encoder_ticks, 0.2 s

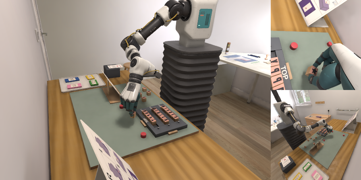R joints -13 52 100 20 -58 56, 395 -534 81, 0 0 -100, 79 -61 1, 9, tips 15 29 124, 15 61 125, 7 44 67, -10 40 59, -21 40 54. Torso joints 436. Base. Camera 1063 -714 534, -86 25 -44, 27 96 2
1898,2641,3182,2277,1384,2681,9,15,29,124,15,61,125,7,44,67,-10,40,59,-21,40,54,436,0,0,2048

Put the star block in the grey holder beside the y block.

1979,2555,3194,2194,1251,2714,0,16,42,121,18,47,121,7,44,65,-10,41,57,-21,41,53,436,0,0,2048
